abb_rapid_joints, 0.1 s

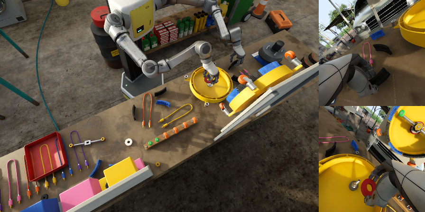R joints 69 20 -49 84 33 -94 65, 761 -2 147, -1 0 -100, 100 -7 -1, 50, tips 13 16 134, 26 82 136, 7 82 135, -11 47 60. L joints 60 59 -65 84 58 -51 41, 790 352 40, 0 0 -100, -100 10 0, 28, tips 15 -28 135, 25 -73 135, 7 -73 135, -11 -43 71. Torso joints 683. Base. Camera 949 -706 1024, -30 32 -90, 73 68 0
T_ROB_R: MoveAbsJ [68.8,19.9,-49.4,84.5,32.6,-94.1,64.8], vmax, fine, tool0;
T_ROB_R: g_MoveTo 49.8;
T_ROB_R: Set_thumb [12.9,15.9,133.9];
T_ROB_R: Set_index [26.0,81.8,135.7];
T_ROB_R: Set_middle [7.1,82.0,135.4];
T_ROB_R: Set_ring [-11.1,47.1,60.2];
T_ROB_L: MoveAbsJ [60.0,59.0,-64.7,84.4,57.9,-50.7,41.0], vmax, fine, tool0;
T_ROB_L: g_MoveTo 28.4;
T_ROB_L: Set_thumb [14.9,-28.5,134.6];
T_ROB_L: Set_index [25.5,-73.1,135.1];
T_ROB_L: Set_middle [6.5,-73.0,135.5];
T_ROB_L: Set_ring [-10.7,-43.3,71.3];
Set_torso [682.8];
Set_base [0.0,0.0,0.0];

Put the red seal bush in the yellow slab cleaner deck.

T_ROB_R: MoveAbsJ [70.9,16.4,-50.3,78.8,31.8,-91.7,64.9], vmax, fine, tool0;
T_ROB_R: g_MoveTo 34.9;
T_ROB_R: Set_thumb [12.8,29.9,132.0];
T_ROB_R: Set_index [25.1,75.6,135.0];
T_ROB_R: Set_middle [6.9,75.1,133.9];
T_ROB_R: Set_ring [-11.1,47.2,60.2];
T_ROB_L: MoveAbsJ [60.0,59.0,-64.7,84.5,57.9,-50.8,41.0], vmax, fine, tool0;
T_ROB_L: g_MoveTo 28.1;
T_ROB_L: Set_thumb [15.0,-28.7,134.8];
T_ROB_L: Set_index [25.6,-73.2,135.2];
T_ROB_L: Set_middle [7.3,-72.9,135.2];
T_ROB_L: Set_ring [-10.6,-43.3,70.5];
